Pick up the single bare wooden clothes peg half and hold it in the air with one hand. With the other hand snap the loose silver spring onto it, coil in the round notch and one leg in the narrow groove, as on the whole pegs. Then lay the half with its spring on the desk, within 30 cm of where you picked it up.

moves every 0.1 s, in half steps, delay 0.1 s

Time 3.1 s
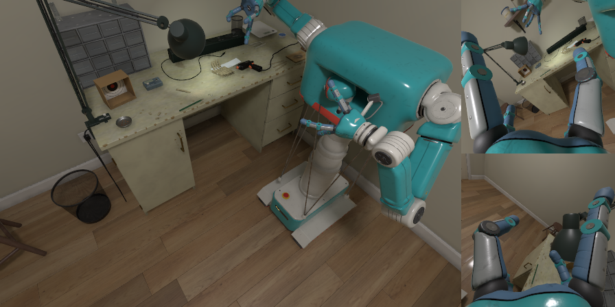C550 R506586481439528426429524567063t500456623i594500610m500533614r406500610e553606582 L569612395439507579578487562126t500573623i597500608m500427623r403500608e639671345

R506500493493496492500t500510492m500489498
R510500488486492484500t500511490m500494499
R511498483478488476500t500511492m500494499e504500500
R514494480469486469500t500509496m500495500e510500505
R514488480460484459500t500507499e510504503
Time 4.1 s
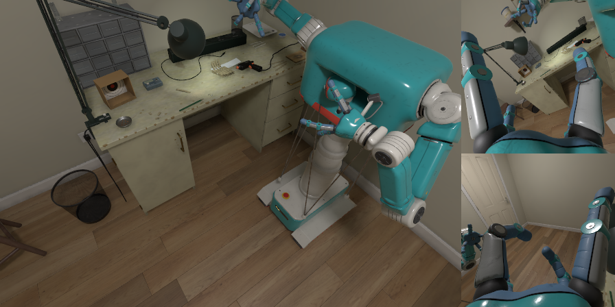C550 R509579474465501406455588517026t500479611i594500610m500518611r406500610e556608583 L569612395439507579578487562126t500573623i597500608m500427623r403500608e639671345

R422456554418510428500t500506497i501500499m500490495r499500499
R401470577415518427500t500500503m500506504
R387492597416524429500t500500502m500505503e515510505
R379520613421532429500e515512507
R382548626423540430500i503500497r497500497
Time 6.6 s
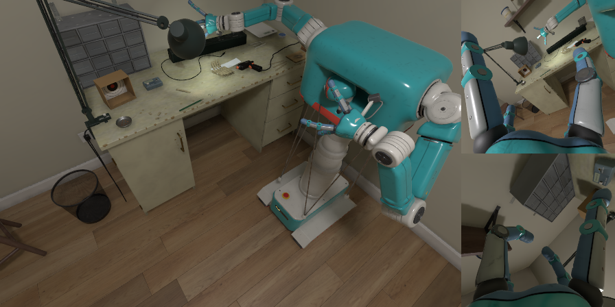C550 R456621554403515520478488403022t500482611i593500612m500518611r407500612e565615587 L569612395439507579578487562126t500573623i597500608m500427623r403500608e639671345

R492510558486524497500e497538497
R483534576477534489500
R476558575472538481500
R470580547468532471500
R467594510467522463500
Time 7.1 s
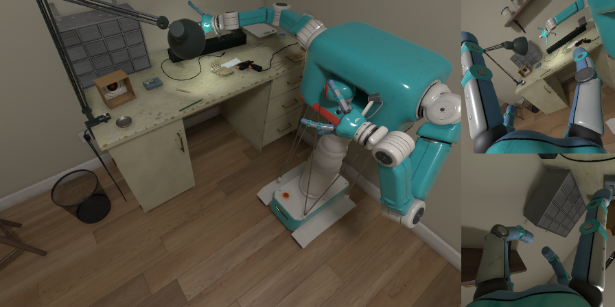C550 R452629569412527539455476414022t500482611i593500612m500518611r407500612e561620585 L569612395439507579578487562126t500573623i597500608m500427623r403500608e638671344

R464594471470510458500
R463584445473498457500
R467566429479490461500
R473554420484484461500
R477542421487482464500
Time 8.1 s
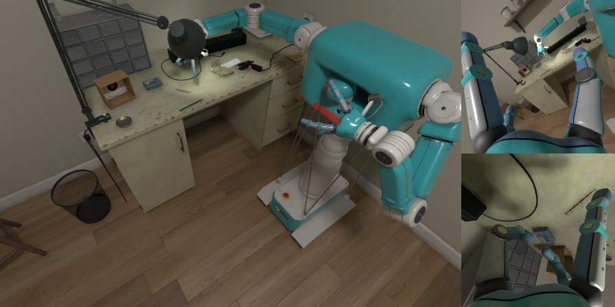C550 R438666536457589511451487414022t500482611i593500612m500518611r407500612e524620562 L569612395438507579577487562126t500573623i597500608m500427623r403500608e639671345

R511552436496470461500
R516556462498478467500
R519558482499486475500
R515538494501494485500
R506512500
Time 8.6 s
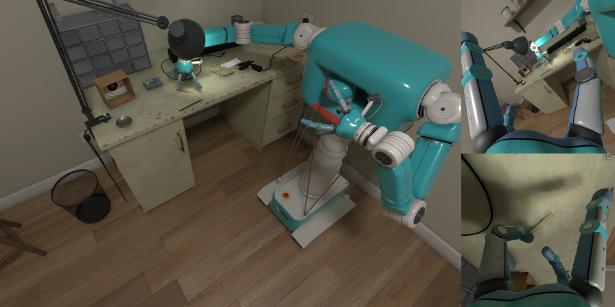C550 R441681523484599501468496405022t500482611i593500612m500518611r407500612e517629551 L569612394438507579577487562126t500573623i597500608m500427623r403500608e639670344

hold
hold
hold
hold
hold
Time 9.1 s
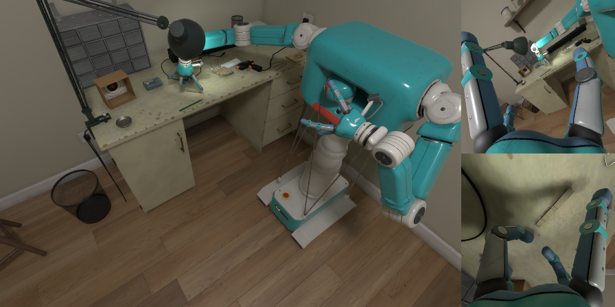C550 R442683523486599502468497405022t500482611i593500612m500518611r407500612e516629550 L569612395439507579578487562126t500573623i597500608m500427623r403500608e639670344

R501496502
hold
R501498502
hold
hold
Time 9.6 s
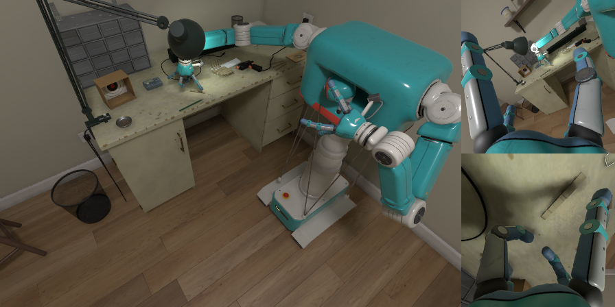C550 R442683523486599502468497405022t500482611i593500612m500518611r407500612e516629550 L569612395439507579578487562126t500573623i597500608m500427623r403500608e639670344

R516498498499498498500
R533500498500494494500
R549502499499492492500
R558506496500490489500
R558514496499486485500
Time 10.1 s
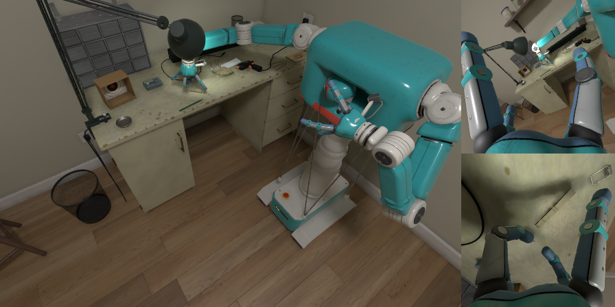C550 R450684523491600501473498404022t500482611i593500612m500518611r407500612e520629556 L569612395439507579578487562126t500573623i597500608m500427623r403500608e639670344

R552520498499484485500
R536524500498488490500
R519522499500494494500
R508512497
R502502499
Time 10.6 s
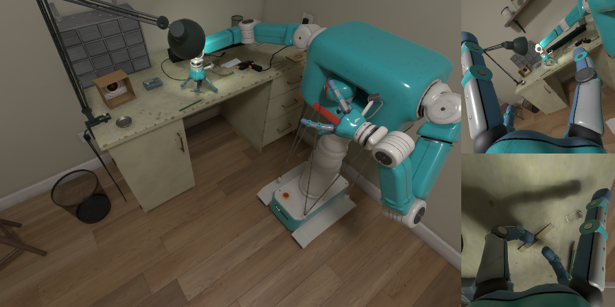C550 R460690522500600500482500402022t500482611i593500612m500518611r407500612e523630558 L569612395439507579578487562126t500573623i597500608m500427623r403500608e639670344

hold
hold
R500500500498502501500
R500504500498504501500
R502508499500506500500
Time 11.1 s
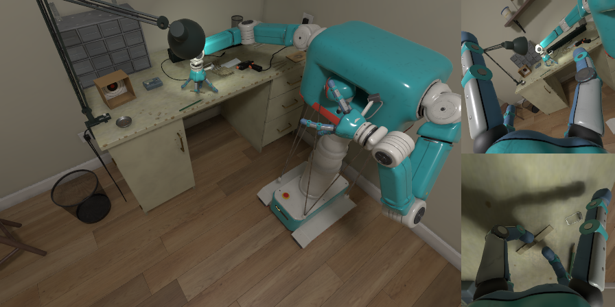C550 R460690521500600500482500402022t500482611i593500612m500518611r407500612e523630558 L569612395439507579578487562126t500573623i597500608m500427623r403500608e639670344

R502508499
R502506499500502500500
R501506502
R501506502
R503504501
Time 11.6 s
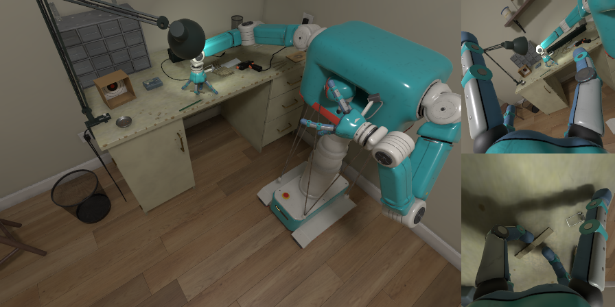C550 R460693521500600500479500402022t500482611i593500612m500518611r407500612e523632558 L569612395439507579578487562126t500573623i597500608m500427623r403500608e639670344

R503504501
R500504500
R500504500r498500498
R501498502i505500496r497500498
Ri505500495
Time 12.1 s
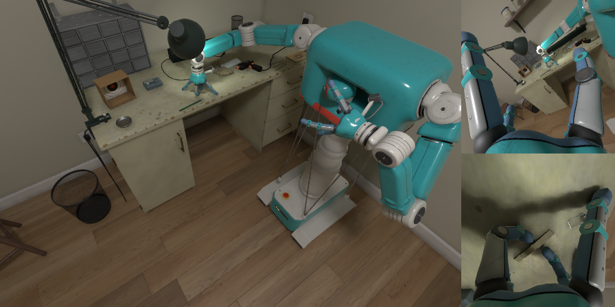C550 R460694521500600500479500402022t500482611i593500611m500517611r407500612e523632558 L569612395439507579578487562126t500573623i597500608m500427623r403500608e639670344

Ri504500496r497500497
Rr497500497
Ri503500497r498500498
Rm500501501r499500499
Rt500505501i502500498m500496501
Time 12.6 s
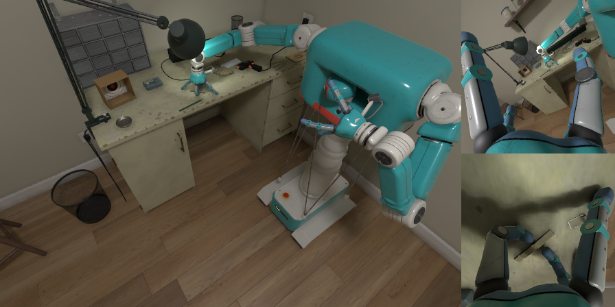C550 R460694521500600500479500402022t500482611i594500611m500517611r404500608e523632558 L569612395439507579578487562126t500573623i597500608m500427623r403500608e639670344

Rt500505500
Rm500495500
R500500500t500505500m500495500
Rm500495500
Rt500504500m500495500
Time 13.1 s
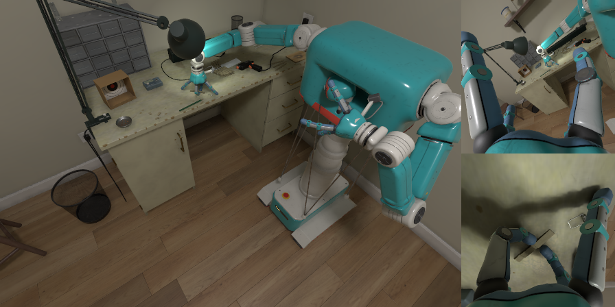C550 R460694521500600500479500402010t500488611i593500611m500512611r404500608e523632557 L569612395439507579578487562126t500573623i597500608m500427623r403500608e639670344

Rt500501500m500497500
Rt500502498m500497498r501500501
Rt500503497i499500500m500495496r504500504
Ri497500502r505500504
Rt500504498i496500503m500495497r505500504
Ri496500503r505500504
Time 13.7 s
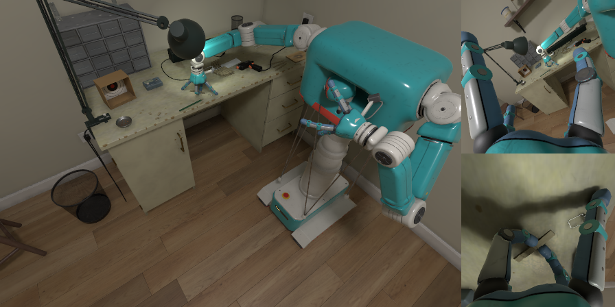C550 R460694521500600500479500402006t500490610i592500612m500510610r406500611e523632557 L569612395439507579578487562126t500573623i597500608m500427623r403500608e639670344

Rr505500504
Ri497500502r505500504
hold
R501500502i497500502r505500504
R501500502
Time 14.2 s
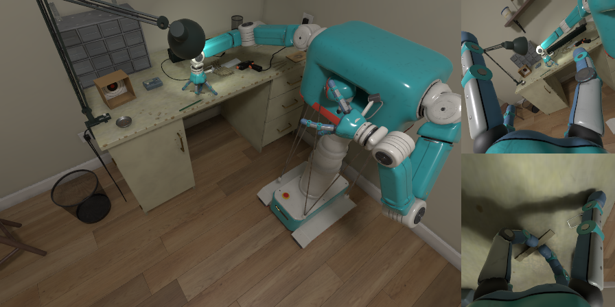C550 R460693521500600499479500402006t500491611i588500615m500510611r409500613e523632557 L569612394439507579578487562126t500573623i597500608m500427623r403500608e639670344

Rr505500504
Rr503500502
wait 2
R500492500r503500502
R502486499r505500503
R502482499
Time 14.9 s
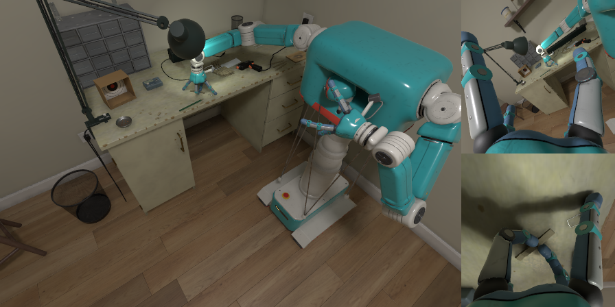C550 R460692521501600500479500402006t500491611i585500618m500510611r412500615e523631558 L569612395439507579578487562126t500573623i597500608m500427623r403500608e639670344

R501480502r504500503
R500486500r504500502
hold
Rr500500499
Rr502500501
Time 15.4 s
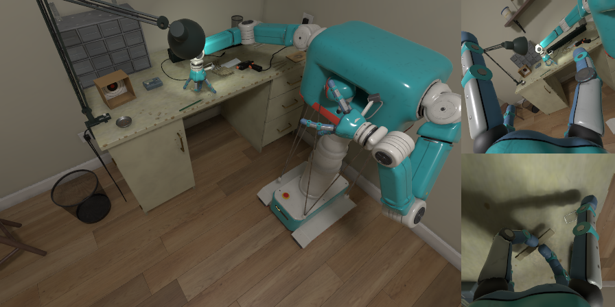C550 R460690521500600500479500402006t500491611i583500619m500510611r418500619e523630558 L569612395439507579578487562126t500573623i597500608m500427623r403500608e639670344

hold
hold
R512482504495514498500t500505496m500492494 Lt500491500m500509500
R526464507489530493500t500507494m500488491r502500501 Lt500488500m500512500
R541452502484540491500i503500498r502500501 Lt500489500m500511500
R552450490481548488500i502500498r503500501 Lt500491499m500510499
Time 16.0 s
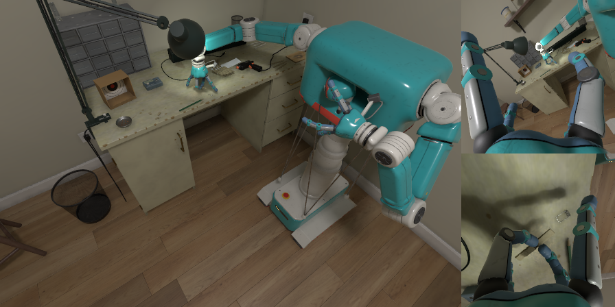C550 R465683521503600492460494408005t500491611i583500619m500510611r421500620e526627563 L569612395439507579578487562110t500562623i597500608m500438623r403500608e639670344

R557452477479552482500r503500501 Lt500493500m500511500
R562456466480552480500 L500498500501500497500t500494500m500511500
R566460454481550477500 L489502500509498490500t500495500m500512500
R570464442480550475500 L478506498520498480500t500494500m500512500
R572468429481550473500 L466508495529496468500t500493500m500512500
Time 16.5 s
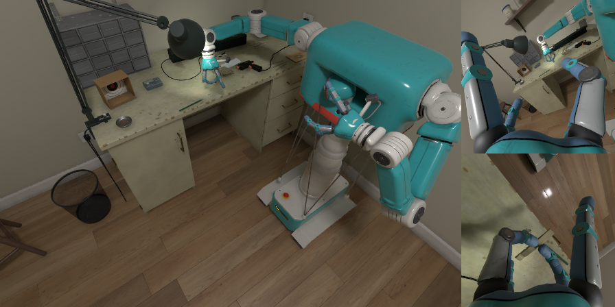C550 R481673512512595471424490436005t500491611i581500620m500510611r424500621e533623569 L567613394438506578576479561088t500553623i597500608m500452623r403500608e639671345

R573470420483548470500 L459510494534496460500t500492500m500512500
R572472412484544468500 L456512495538496458500t500492500m500512500
R571474408483542466500e499512498 L456514495538494458500t500492500m500512500
R567476403483542466500 L455514493538496458500t500491500m500512500
R564476402485540465500 L457512492536496459500t500488500m500512500e478502516
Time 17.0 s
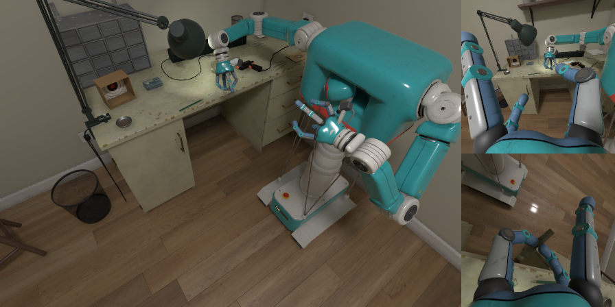C550 R502665485522582447403511478005t500491611i581500620m500510611r424500621e534626570 L554617393437504578554430547057t500541623i597500608m500470623r403500608e634671348

R560476397486536462500 L457512494536496459500t500488500m500512500
R556476396486534462500 L456512495539496460500t500488500m500506500
R550476394485532461500 L455512493539496460500t500487500m500506500
R548474393485530459500 L457512494539498460500t500492500m500502499
R543472390487530458500 L460512496535498462500t500496498i499500501m500509497r501500501
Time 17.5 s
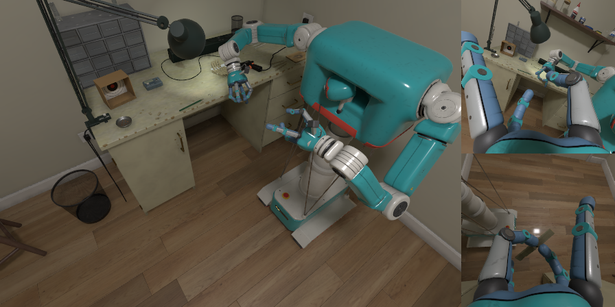C550 R516659458529566431409542502005t500491611i581500620m500510611r424500621e528632563 L543620391436501577523405521030t500524624i597500608m500480624r403500608e629671351

R536468391488528455500 L464510496531498467500t500497500m500501500
R530464391486524452500 L466508495521498477500t500496499m500505499
R523460389486524450500 L468508495512498487500t500491497i498500502m500509495r502500502
R512454389486522450500 L480504499t500498500i500500499m500498500r500500499
R505448392485518448500 Lt500500501
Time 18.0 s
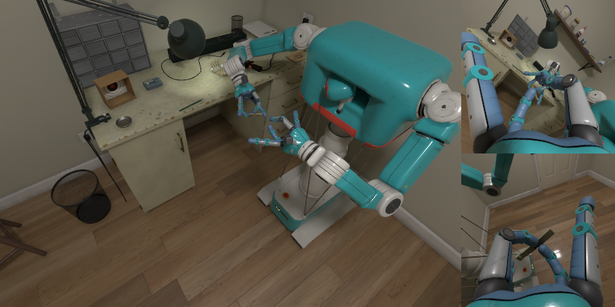C550 R524647423536538415443581512005t500491611i581500620m500510611r424500621e516647538 L532624390435500576500400500013t500515621i595500610m500489620r405500610e624669353

R491442399484516446500 L503498501500500500500m500493503
R479436408486514445500 Li502500498r498500498
R469434422488510449500 Li502500498r498500498
R464436437488506455500 Li502500498r498500498
R464446456489504466500
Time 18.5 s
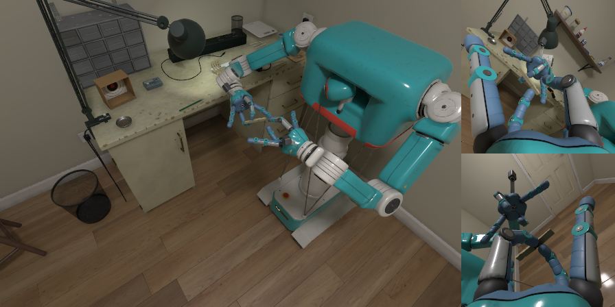C550 R517630399539508408489599504005t500491611i581500620m500510611r424500621e513653514 L533624390435500576500400500022t500518623i593500612m500482623r407500612e624669353

R472456470491502476500 Li502500498r498500498
R484474487 Li502500498r496500496
R495490498499500496500 L501496502i502500498
Li502500498
hold
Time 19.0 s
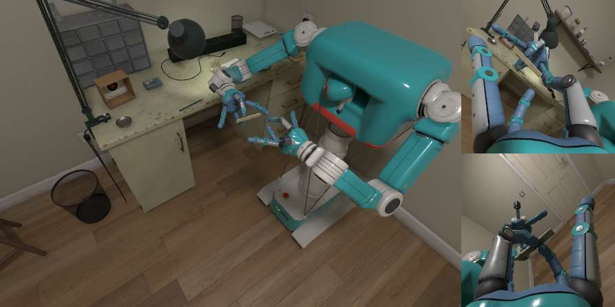C550 R513624395539500408501600500005t500491611i581500620m500510611r424500621e513653508 L532624390435500576500400500022t500518623i591500613m500482623r408500612e624669353

R503498501
Li504500497
hold
hold
L503496501i503500497
L503494501i503500497
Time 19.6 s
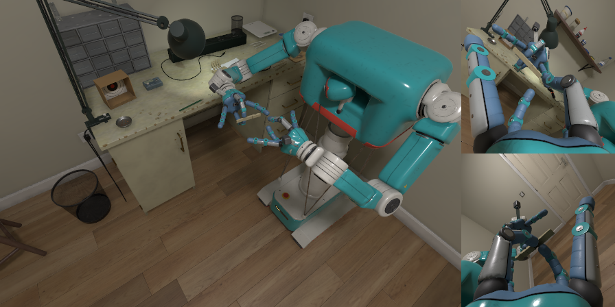C550 R513624395539500408500600500005t500491611i581500620m500510611r424500621e513653508 L532624390435500576500400500022t500518623i593500611m500482623r408500612e623669353

Li503500497
Li502500498
hold
hold
L498498507i502500498
L492500514i502500498
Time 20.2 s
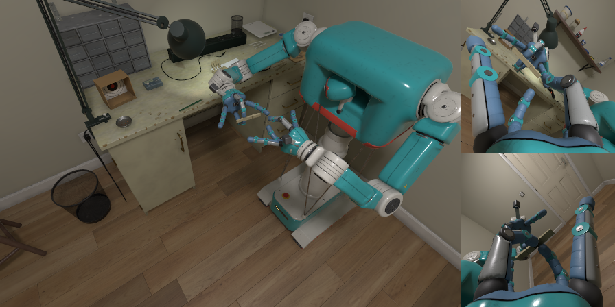C550 R513624395539500408500600500005t500491611i581500620m500510611r424500621e513653508 L532624390435500576500400500022t500518623i591500613m500482623r408500612e623669353

L488500519i502500498e487502516
L484500521
L485500523500502500500
L485500523i504500497
L483498523
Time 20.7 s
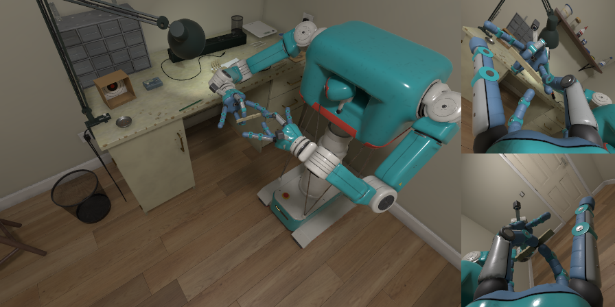C550 R513624395539500408500600500005t500491611i581500620m500510611r424500621e513654508 L529624395436500577500400500022t500518623i590500614m500482623r408500612e620669356

L483498523
L487498517502500499500i503500497
L493496511i503500497
L498496507i503500497
Li502500498
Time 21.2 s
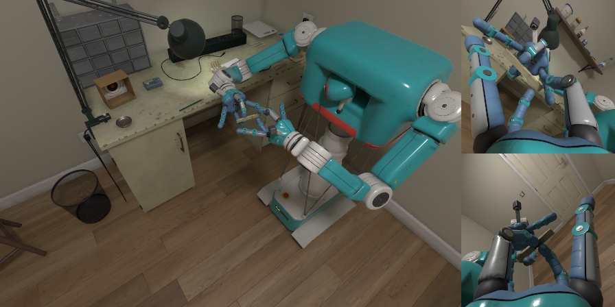C550 R513624395539500408500600500005t500491611i581500620m500510611r424500621e513653508 L525624400436500577500400499022t500518623i593500612m500482623r408500612e617668359

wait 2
Li502500498
Li502500498
Li502500498
hold
L500498500t500496500i506500495m500503500
Lt500495500m500504500
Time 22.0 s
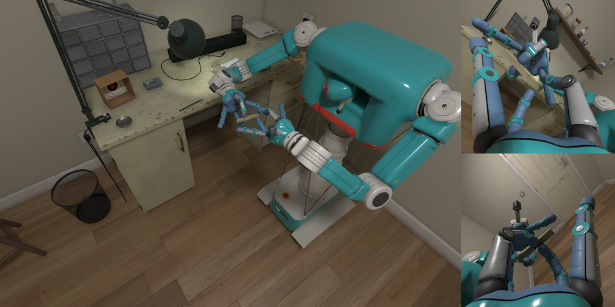C550 R513624395539500408500600500005t500491611i581500620m500510611r424500621e513653508 L525624400436500577500400499021t500517623i590500614m500483623r408500612e617668359

L501500502500498500500t500495500
Lt500495500m500504500
L501498502t500495500m500504500
Lt500495500m500504500
Lt500500499m500505500
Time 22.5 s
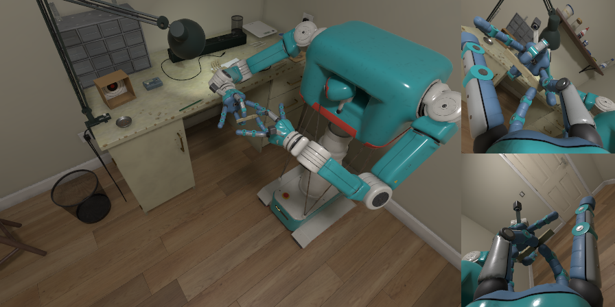C550 R513624395539500408500600500005t500491611i581500620m500510611r424500621e513654508 L525625400435499576500400499010t500511624i596500609m500488623r408500612e617669359

Lt500501499m500505500
Lt500497499m500502499
Lt500491497i499500501m500506496r497500498
Lt500487494i496500503m500511492r501500500
Lt500487493i493500506m500513491r503500503
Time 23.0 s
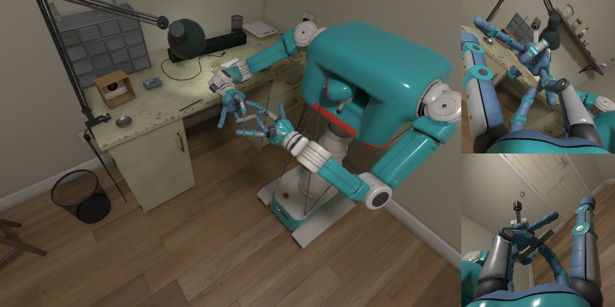C550 R513624395539500408500600500005t500491610i582500620m500510611r424500621e513654508 L525625400435499576500400499006t500509623i595500610m500490623r407500611e617669359

Lm500514492r505500504
Rt500507495i503500498m500487490r501500500 Lt500489494i495500504r505500504
Li495500504r505500504
Li495500503r505500504
hold
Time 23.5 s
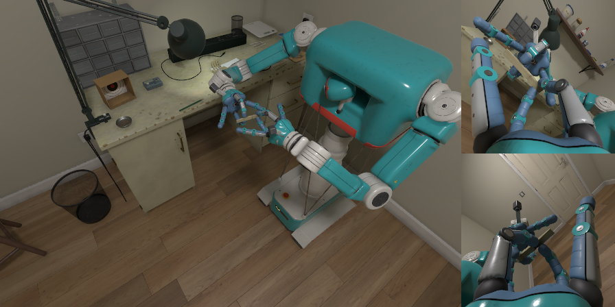C550 R513624395539500408500600500005t500491611i581500620m500510611r425500622e513654508 L525625400435499576500400499005t500509623i588500615m500490622r413500616e617669359

Lt500487492m500516490r502500501
Lt500483489i496500502m500522485
Lt500482488i494500503m500523484r501500500
Lr503500502
Li494500503r504500502
hold
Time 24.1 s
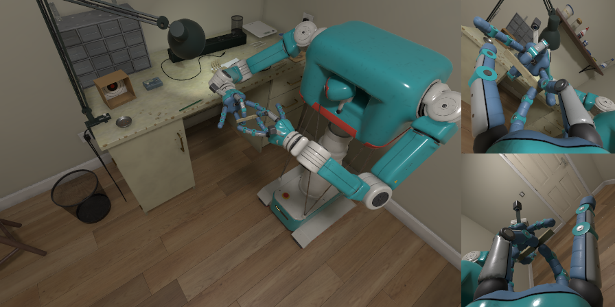C550 R513624395539500408500600500005t500491611i582500620m500510611r425500621e513654508 L525625400435499576500400499004t500508623i579500620m500491622r418500619e617669359

hold
Rt500504498i502500499m500493495 Li498500501m500523484r503500501
Rt500499500i501500500m500499500
Rt500498500m500501500 Lr504500502
Rt500497500m500503500
Rt500496500m500505500
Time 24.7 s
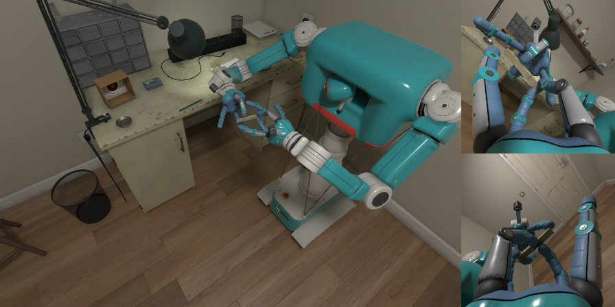C550 R513624395539500408500600500007t500490611i582500619m500510611r425500621e513654508 L525625400435500576500400499004t500508623i576500622m500491622r423500621e617669359

Rt500493500i504500498m500507500r494500497
Ri509500494r490500495
Ri510500492r485500491
Rr488500493
Ri504500497r488500492
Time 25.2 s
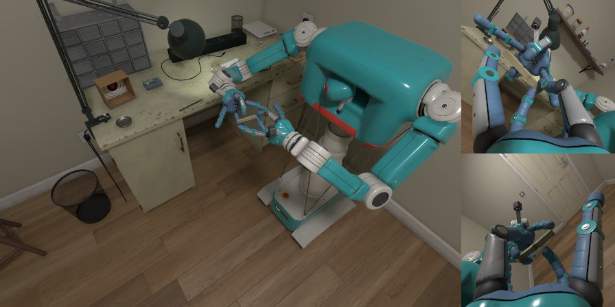C550 R513624395539500408500600500021t500483611i589500615m500517611r415500616e513653508 L525625400435500576499400499004t500508623i576500622m500491622r424500622e617669359

hold
Ri504500497
R498498507r497500498
R495498517i503500497
R491496529i503500497
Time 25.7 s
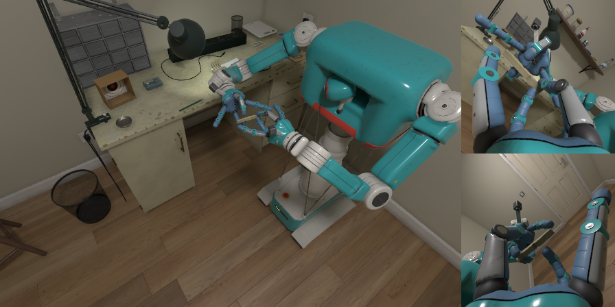C550 R513624396539500408500600500022t500483611i593500612m500518611r404500609e513654508 L525625400435500576500400499004t500508623i576500622m500491622r424500622e617669359

R487496535i503500497
R490498529i502500498
Ri502500498
hold
Ri502500498
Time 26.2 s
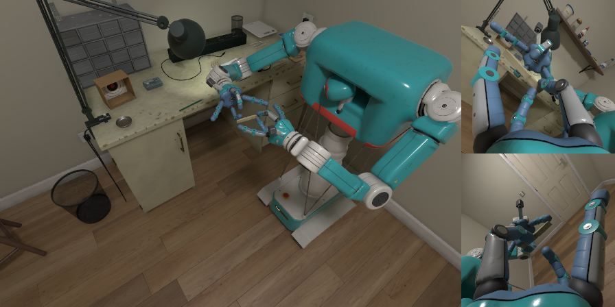C550 R510624402539500408500600500022t500483611i591500613m500518611r404500609e514654514 L525625400435500576500400499004t500508623i576500622m500491622r424500622e617669359

hold
Re508512493
Re520530478
Ri504500497e528542466
Re532544460
Re535542455
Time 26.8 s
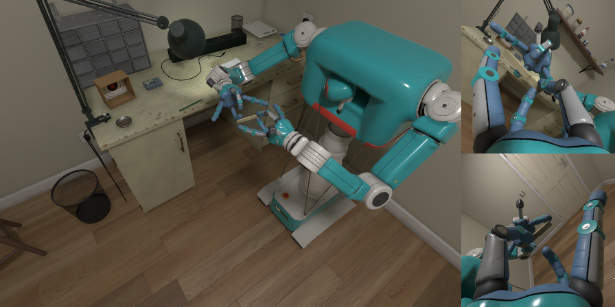C550 R510624402539500408500600500022t500483611i591500613m500518611r404500609e519662507 L525625400435500576499400499004t500508623i576500622m500491622r424500622e617669359

R501496502i503500497e538536452
Ri503500497e537532450
Ri503500497e525520465
R500498500500502500500i502500498
hold
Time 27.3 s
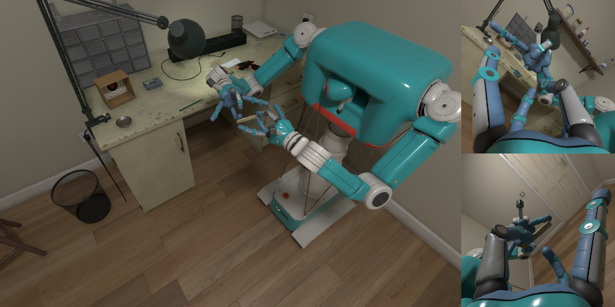C550 R510624402539500408501600500022t500483611i593500612m500518611r404500609e526668497 L525625400435500576499400499004t500508623i576500622m500491622r424500622e617668359

hold
Ri504500496
R504498505501500502500
R512504527510500505500
R519510557525502510500
R524516587535504515500
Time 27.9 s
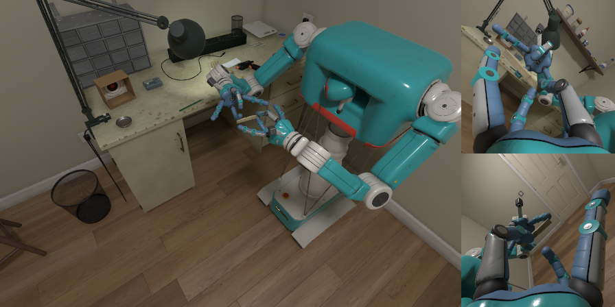C550 R512626406538506408498600506022t500483611i592500612m500518611r404500609e524668503 L525625400435500576500400499004t500508623i576500622m500491622r424500622e617669359

R525524608542504516500
R520528618546504515500
R514528619546504515500e489464598
R507530617545504513500
R500532617543506512500
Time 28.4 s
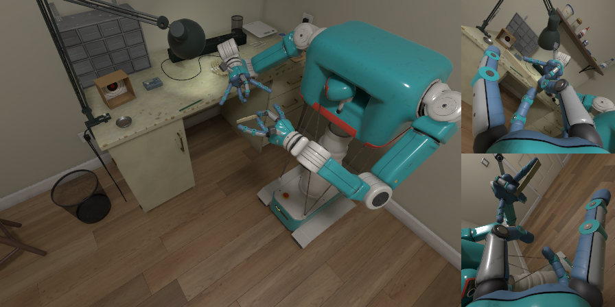C550 R516633433531544415487590542022t500483611i592500612m500518611r404500609e521661526 L525625400435500576500400499004t500508623i576500622m500491622r424500622e617668359

R494534617540508511500
R489534615540508509500e522464583
R484536613539508507500e528460581
R477540611539510507500e534442592
R472542608539514507500e541428594
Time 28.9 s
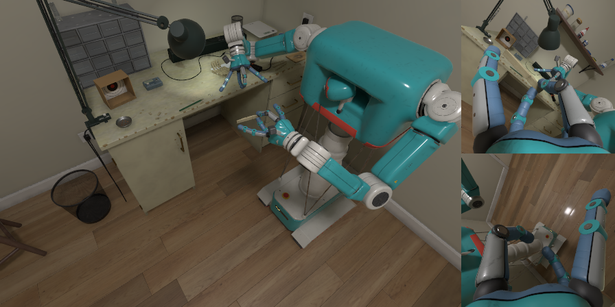C550 R513646469518577439485563576022t500483611i592500612m500518611r404500609e529646556 L525625400435500576500400499004t500508623i576500622m500491622r424500622e617669359

R467542606536516506500e544436580
R461546602534516507500
R456550599534518507500
R449554593534522507500
R445558588532526507500
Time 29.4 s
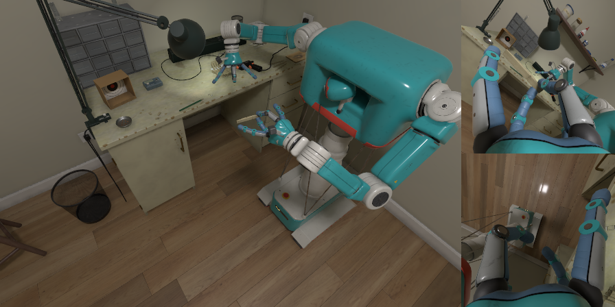C550 R503660498506594467497534594022t500483611i592500612m500518611r404500609e539636571 L525625400435500576500400499004t500508623i576500622m500491622r424500622e617669359

R438564576531532508500
R432570564530536506500
R430570543526538507500
R435566520520538508500
R448556502514532508500e474538465
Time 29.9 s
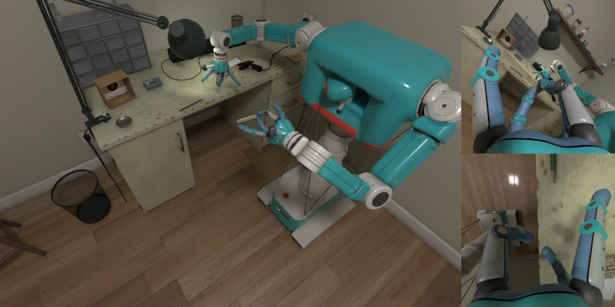C550 R484679515495600493527508596022t500483611i592500612m500518611r404500609e537635569 L525625400435500576500400499004t500508623i576500622m500491622r424500622e617669359

R462542490508526505500e478542463
R481522490505516502500 Lt500483490i499500500m500524483
R494506496
R500498500501500502500
hold
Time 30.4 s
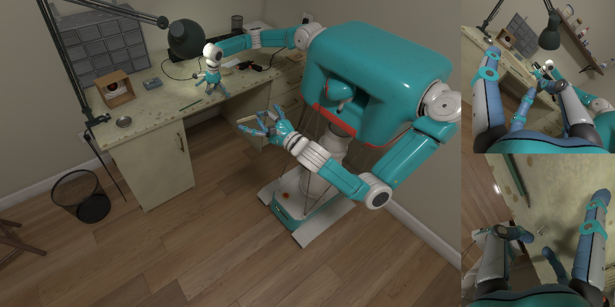C550 R477687514492600501542503591022t500483611i592500612m500518611r404500609e534641564 L525625400435500576500400499004t500508623i575500622m500491622r424500622e617668359

hold
R499506503500500494500
R497516503498502488500
R496522501498502488500
R500520500499500492500
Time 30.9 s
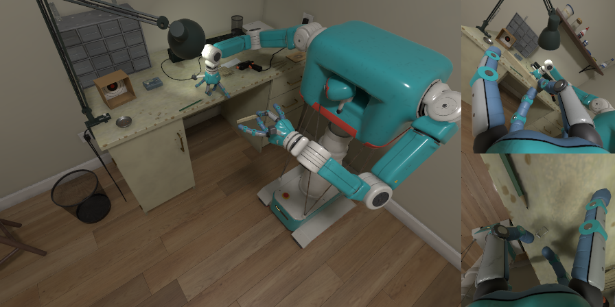C550 R477690515497600500543501590022t500483611i592500612m500518611r404500609e532642562 L525625400435500576499400499004t500508623i575500622m500491622r424500622e617668359

R503510501
R501502502
hold
hold
hold
